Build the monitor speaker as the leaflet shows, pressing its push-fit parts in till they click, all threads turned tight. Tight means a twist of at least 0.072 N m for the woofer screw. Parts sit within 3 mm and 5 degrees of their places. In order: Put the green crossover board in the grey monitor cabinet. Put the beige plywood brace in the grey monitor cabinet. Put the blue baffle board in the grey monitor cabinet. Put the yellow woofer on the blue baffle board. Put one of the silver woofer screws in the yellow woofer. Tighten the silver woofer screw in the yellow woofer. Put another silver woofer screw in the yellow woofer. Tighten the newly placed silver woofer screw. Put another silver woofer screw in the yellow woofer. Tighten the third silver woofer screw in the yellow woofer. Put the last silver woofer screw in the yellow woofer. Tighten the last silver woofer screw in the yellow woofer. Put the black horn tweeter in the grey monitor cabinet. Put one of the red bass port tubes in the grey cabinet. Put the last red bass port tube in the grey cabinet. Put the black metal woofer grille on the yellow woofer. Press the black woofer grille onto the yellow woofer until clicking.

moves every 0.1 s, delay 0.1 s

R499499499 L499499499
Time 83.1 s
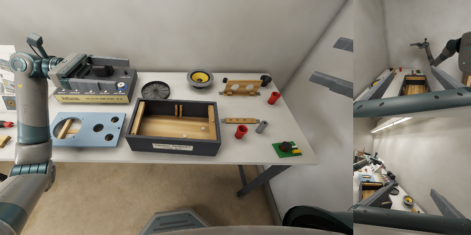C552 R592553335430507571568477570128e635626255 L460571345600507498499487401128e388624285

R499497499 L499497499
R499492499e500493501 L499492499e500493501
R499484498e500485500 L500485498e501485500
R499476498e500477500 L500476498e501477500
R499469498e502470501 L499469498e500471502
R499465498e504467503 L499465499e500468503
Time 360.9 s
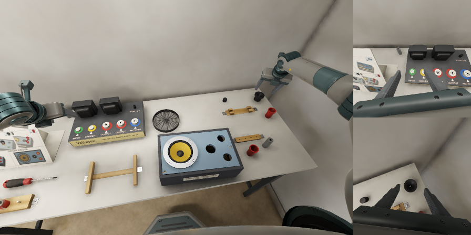C552 R632657423514593535593500463083e630576316 L379631349480582554594500535078e337570249

R500498499
R500499499
R500502501
R500508504
R500517508
R501524512
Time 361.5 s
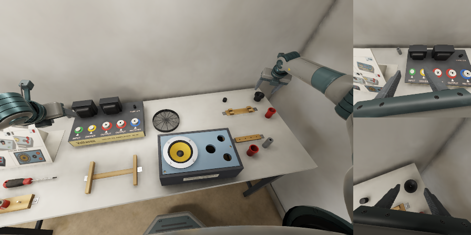C552 R632659424514593535593500463083e629577317 L379631350480582554594500535078e337570249

R502529513
R503528512
R503522508
R502514504
R501507501
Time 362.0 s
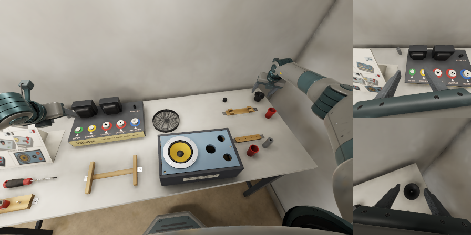C552 R632669428514593534593500463083e619582323 L379631349480582554594500535078e337570249

hold
R500500499
hold
hold
R500499498500500500464
hold
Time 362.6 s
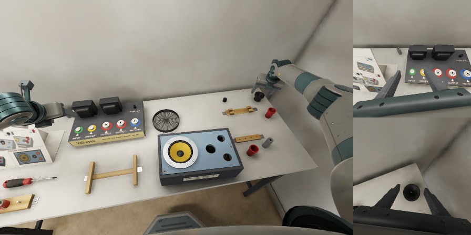C552 R633671429514593535593500463083e616584324 L379631349480582554594500535078e337570249

hold
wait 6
R499498498
hold
hold
hold
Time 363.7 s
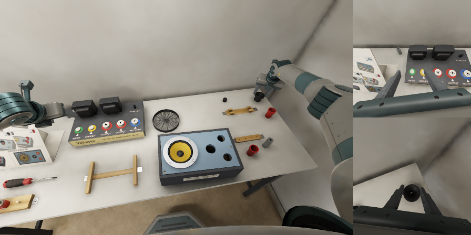C552 R633671429514593535593500463055e616584324 L379631349480582554594500535078e337570249

R499494498
R498490497
R491483494501498500500
R482479488501496500500
R468475479500493500500
R457474470500491501500
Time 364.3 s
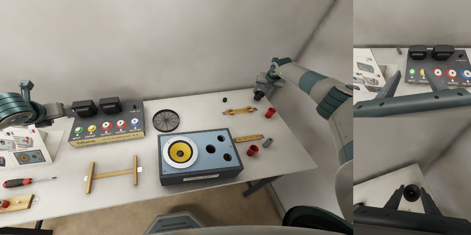C552 R629666427514592536594500465055e621582321 L379631349480582554594500535078e337570248

R447473465500490501500
R442475461500489501500
R438475460499488501500e521487484
R437476459499487500500e516488488
R437476459499487500500e512488491
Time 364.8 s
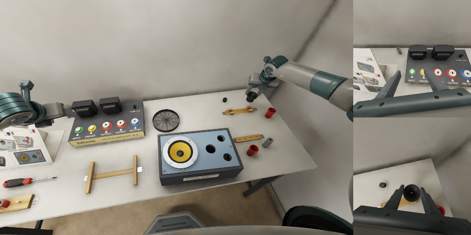C552 R609657414508592537598500479055e634576312 L379631349480582554594500535078e337569249

R437476459499487500500
R437477459499488501500
R438476459499488501500
R438476459500488501500
R438476460500487501500
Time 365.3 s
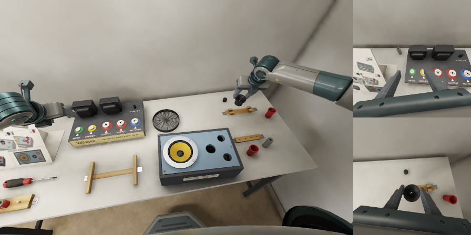C552 R585648398502593538600500495055e638573309 L379631350480582554594500535078e337570249

R441477462500488500500
R447480466499489500500e491496511
R458484473499492500500e491496511
R471489480499494500500
R483493488
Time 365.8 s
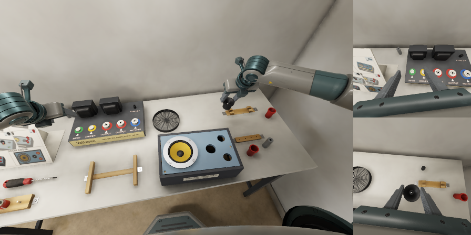C552 R564640385497593538600499510055e636571311 L379631350480582554594500535078e337570249

R492496494
hold
hold
hold
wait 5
B499498495
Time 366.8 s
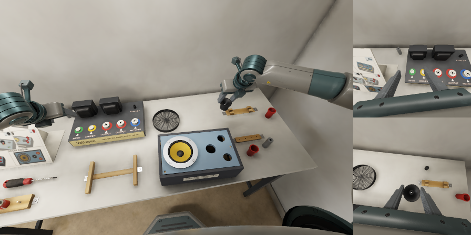C552 R561639383496593537599500512055e635571312 L379631350480582554594500535078e337570249

R501499499 B495493482
B490485463
B485478447
B482475439
B482475439
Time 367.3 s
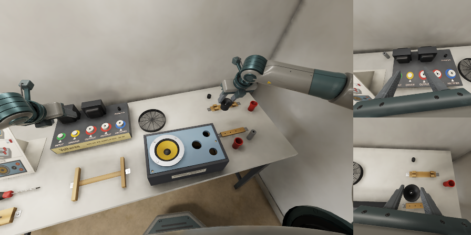C552 R562639383497593537599499512055e633571315 L380631349481582554594499535078e336569245

B484478446
B489484460
B494493480
hold
hold
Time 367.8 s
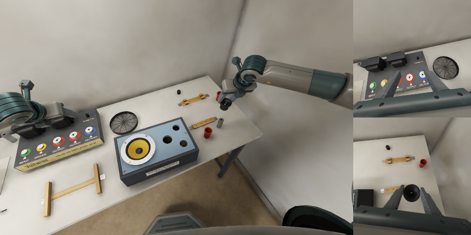C552 R560639384495593537599500512055e633571313 L378631350480582554594501535078e335570250

hold
hold
hold
hold
R500499499
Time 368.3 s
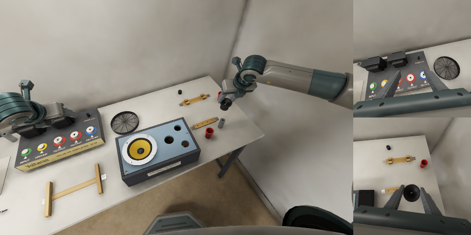C552 R561639383496593537599500512055e635571312 L379631350480582554594500535078e337570249

hold
hold
hold
hold
R497497496500499500500
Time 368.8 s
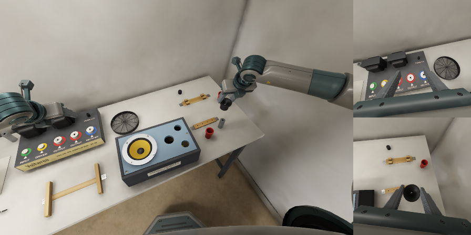C552 R561639383496593537599500512055e635571312 L379631350480582554594500535078e337570249

R491495493500498500500
R480491486500496500500
R471488480500494500500
R460485473500492500500
R453484468500491500500
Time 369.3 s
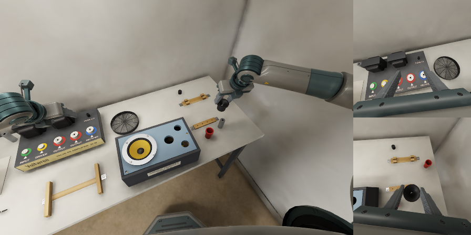C552 R555637379495593537599499516055e634571314 L379631350480582554594500535078e337570249

R447485464500490500500e477501521
R446487463500489500500e475501522
R445491462500489500500e470502524
R444494462500488501500e467505524
R444497461500488501500e462506525
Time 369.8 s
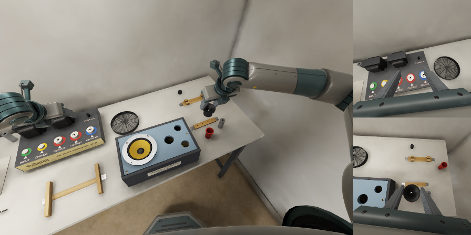C552 R534633366490593536596499530055e625571321 L379631350480582554594500535078e337570249

R444498461500488501500
R444501461500489500500
R443504461500489500500
R443508461499489500500
R444511461499488501500
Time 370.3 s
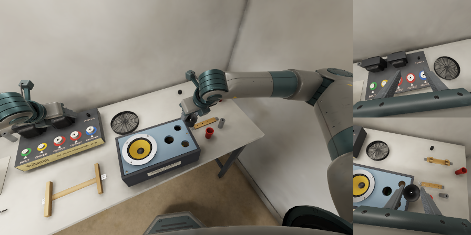C552 R512633351484593534590499544055e609575331 L379631350480582554594500535078e337570249

R449513464499489501500e452516515
R456513468500490501500e456516511
R467510475500493501500e465511508
R477507481500495501500
R487504489
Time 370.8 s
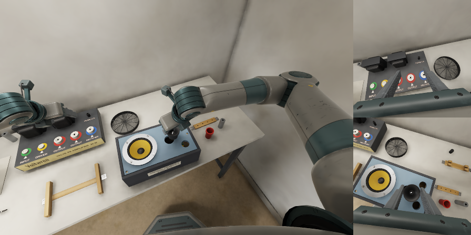C552 R494638339479593531583500555055e591581337 L380631350480582554594500535078e338570249

hold
hold
hold
hold
R500500500
R499502501500500499500
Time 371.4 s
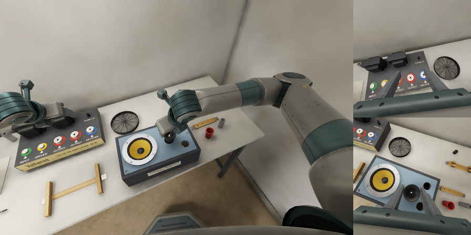C552 R491639337478593531582501557055e588583338 L380631350480582554594500535078e338570249

R498505501
R498506501
R499505501
R500504500501500500500
R501505500
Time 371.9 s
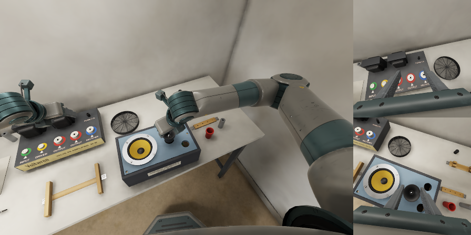C552 R490641338479593531582500557055e586584338 L380631350480582554594500535078e338570249

R501509499
R501514499
R501520499
R501523499
R501524499
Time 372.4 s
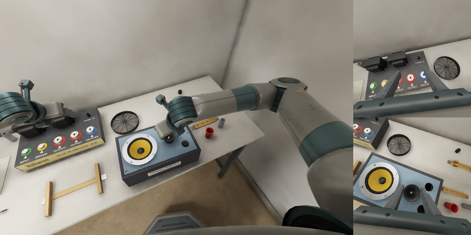C552 R490646338479593531582499557055e586587337 L380631350480582554594500535078e338570249

R501522500
R501519500
R500514501e501506497
R500513500500500500490e500504498
R500513500
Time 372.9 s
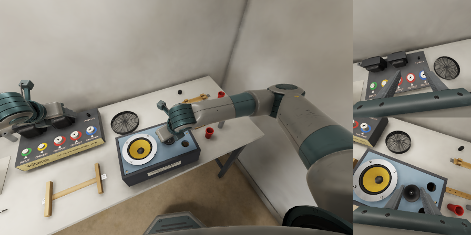C552 R490652339478592532582500557054e587591335 L379631350480582554594500535078e337570250

hold
hold
hold
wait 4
R501509500
R501506499
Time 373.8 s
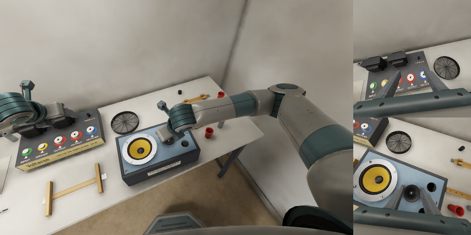C552 R489653339478592532582500557054e587591336 L379631350480582554594500535078e337570250

R501502499
R501498499
R501497499
R501496499
hold
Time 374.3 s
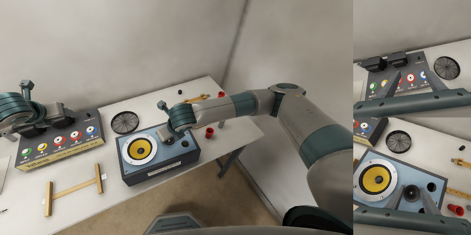C552 R490652338479593531582500557054e587591335 L379631350480582554594500535078e338570249

hold
R501496499500500500520
hold
hold
hold
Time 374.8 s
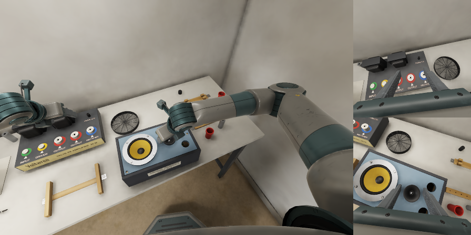C552 R490652338478593531582500557074e587590335 L380631350480582554594500535078e338570249

L502499500500500500488
R501498499 L505499500500501500500
R502494498 L510499500500502500500
R506488499501501500500 L522499500500506500500
R511483503501502500500 L536499501500509500500
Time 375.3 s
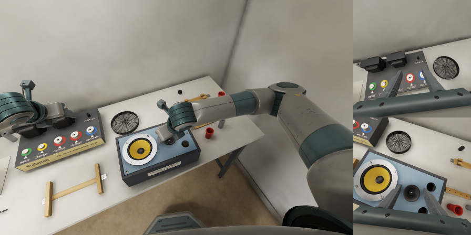C552 R490651338479593531582500557074e587590335 L381631350481582554594500534066e338570249

R521480512502504500500 L552498502500513500500
R530480523502507501500 L564498502500516500500
R539484534503509501500e538483493 L572498503500519500500e515516536
R545488544504511501500e543483489 L576498503501520500500e518516540
R549491550505512501500e544484486 L577498502501520500500e520516542
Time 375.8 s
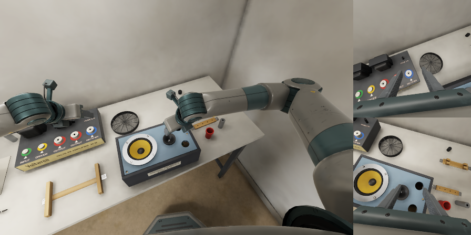C552 R499644346480592535586499551074e595585334 L402631351492582557599500515066e341575258

R551492552505512501500e544486484 L578499502501520500500e524517543
R552493552505512501500e542488482 L577499502500520500500e526517545
R552493553505512501500e538489482 L578499502500520500500e530517547
R552493553505512502500e535490483 L577499501500520500500e532516545
R552493553505512501500e531490484 L577500501500521500500e534515545
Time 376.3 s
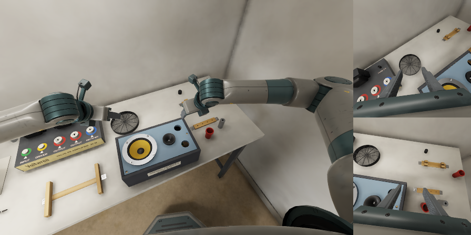C552 R519641366486589543593498536074e611580328 L432631352507582557599500488066e350581275

R552493553505513502500e527491485 L577500501500521500500e537512545
R552492553505513501500e523493486 L577500501500520499500
R552492553505513501500e519493488 L577502501500520499500
R551493552505512501500e517494489 L577503500500520499500
R551493552506512501500e514494491 L576503500500520500500
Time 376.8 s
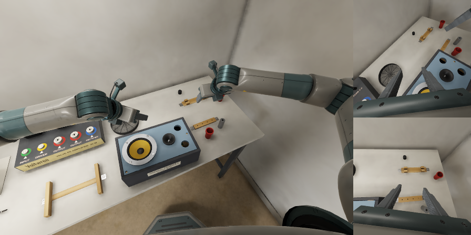C552 R539639387492586550598498520074e622576322 L462632353522582553592500461066e364586292

R551492552506512501500e510496493 L576504500500520500500
R552492552506512501500e507497495 L575505500501520500500
R551492551505512501500e505496497 L574508500501520499500
R548493547505512501500 L572513499501520499500
R542493542504510501500 L570518499500519499500
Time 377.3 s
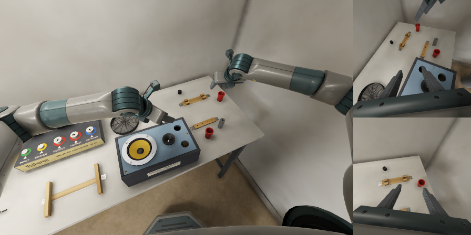C552 R558637408499583556600499504074e627574319 L491634354536582545578500438066e382589307

R531494532504508501500 L568524499500518499500
R522495522503506501500 L566529499500518500500
R512497512 L564532499500518499500e548514514
L563533498501517499500e549512513
L558531498501516499500e546510511
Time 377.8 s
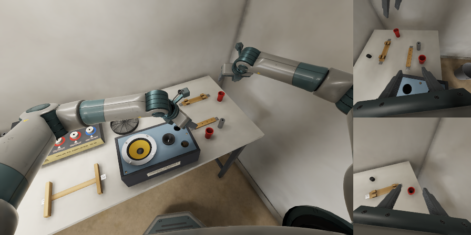C552 R569635419503580559600501494074e627573318 L518645354546582535561500420066e402595315

L552528498501514499500
L540522499500511500500
L528515499500508500500
L515508499
hold
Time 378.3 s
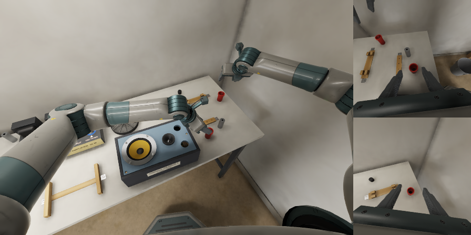C552 R569635419503580560600500494074e627573318 L536654354551582527547500411066e417598319

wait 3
L500499499
hold
R499498499
R498498499
hold
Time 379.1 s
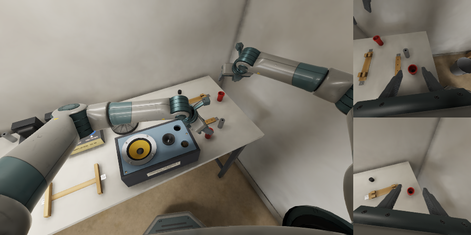C552 R569635419503580560600500494074e627573319 L537655354551582526546500411066e419599319

hold
hold
hold
L501502500
L504507501
L509515503
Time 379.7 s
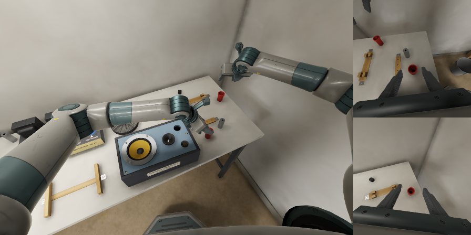C552 R569635420503580560600500494074e627573319 L537656354551582526546500411066e419599319

L514522505
L516525506
L515524507
L512519505501500499500
L508513503
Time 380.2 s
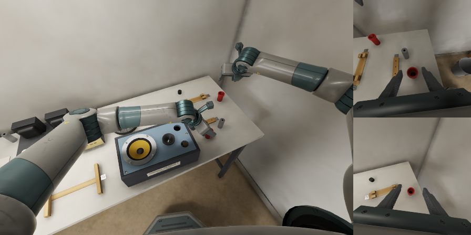C552 R569635420503580560600500494074e626573319 L542664356551582526546500411066e425603318

hold
hold
L500500499
hold
hold
L500499499500500500464
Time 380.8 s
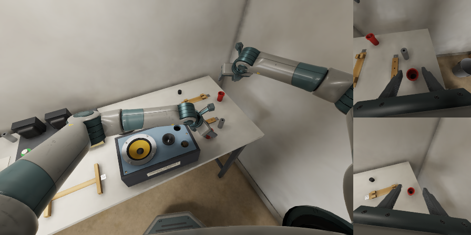C552 R569635420503580560600500494074e626573319 L544667357552581527545500411066e427605317

hold
hold
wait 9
L498499499
hold
hold
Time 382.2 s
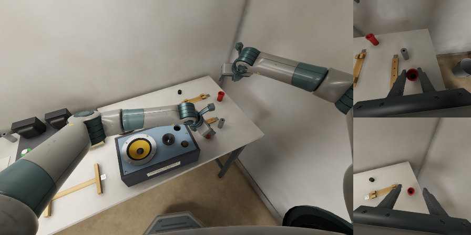C552 R569635420503580560600500494074e626573319 L544667357552581527545500411039e427605317

L499495499
L499490498
L497480497500499500500
L495470496
L492457494500497500500e492479510
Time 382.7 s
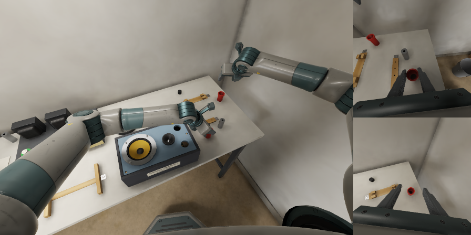C552 R569635420503580560600500494074e626573319 L544665357552581527546500411039e427604317

L490447492500496500500
L487439490500494500500
L485436488500494500500
L483435486500493500500
L480437484500492500500
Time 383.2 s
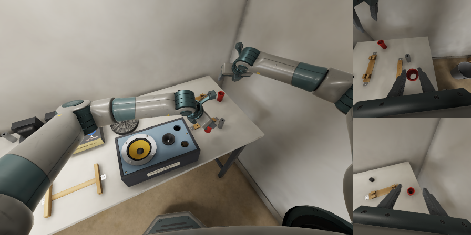C552 R569635420503580560600500494074e626573319 L540645354550581530551500414039e422595321

L475444481500489500500e487472508
L469453477500487500500
L462469471500484500500
L457484467500482500500
L455503466499481501500
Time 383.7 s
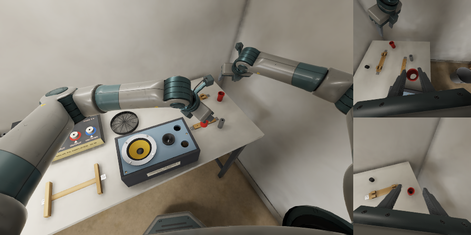C552 R569635420503580560600500494074e626573319 L530625347546581537563500422039e416586324

L456517467499481501500
L461527470500483501500
L467531474500485500500
L475527480500489500500
L483520486500492500500
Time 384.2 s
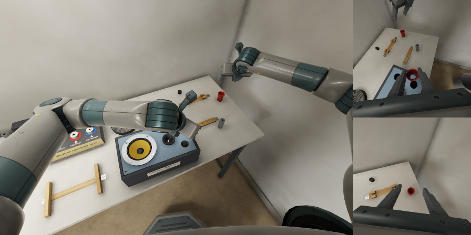C552 R569635420503580560600500494074e627573319 L515630335535581546580500439039e410594319

L490511492
hold
hold
hold
hold
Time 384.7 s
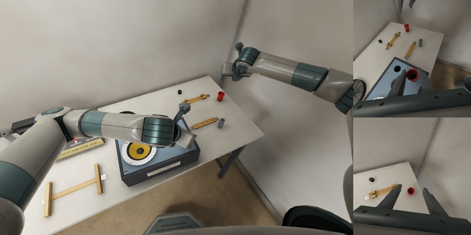C552 R569635420503580560600500494074e627573319 L510635332532581549584500445039e408599316

L499502498
L499504498
L499509498e496502498
L499512499
L499516499
L499519499
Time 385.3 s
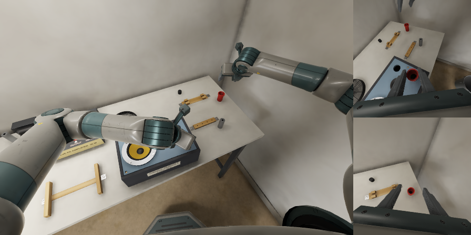C552 R569635420503580560600500494074e627573319 L510637332532581549584500445039e408600315

L499523499
L499527499
L500527499
L500525499
L500522499
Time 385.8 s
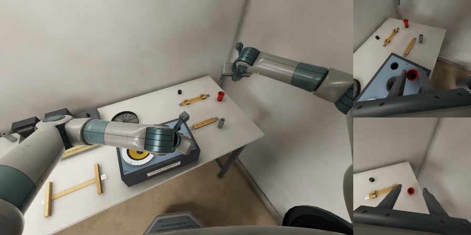C552 R569635420503580560600500494074e627573319 L510647332532581549584500445039e406605312

L500519500
L500515500
L500514500
L500514501
hold
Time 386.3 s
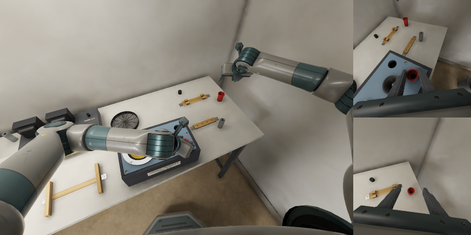C552 R569635420503580560600500494074e627573320 L511652333533580550584500445039e406609310

hold
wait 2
L500511500
L499508500
L499503499e500496503
L499499499
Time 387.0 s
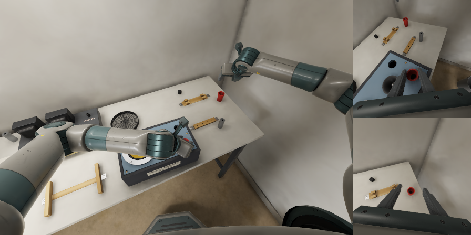C552 R569635420503580560600500494074e627573320 L511651333533580550584500445039e406609310

L499498498
L499497498
hold
hold
hold
hold
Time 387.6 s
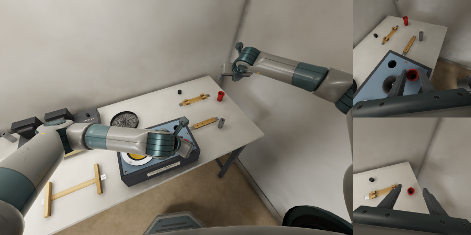C552 R569635420503580560600500494074e627573319 L510651332532581549584500445039e406607310

L499497499500500500517
hold
L498498498
hold
R499500499500500500492
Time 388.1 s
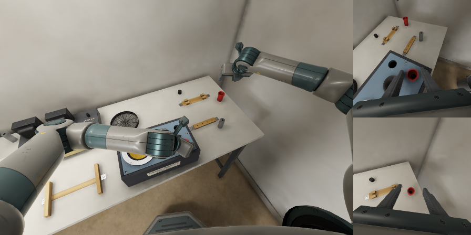C552 R569635420503580560600500494074e627573319 L510651332532581549584500445056e406607310

R499502499499500500500 L499497498
R499507500497500500500 L497494497
R499518502493500500500 L492488497500501500500
R499529504488500500500 L484484498500502500500
R499538506485499500500 L471481503499505500500
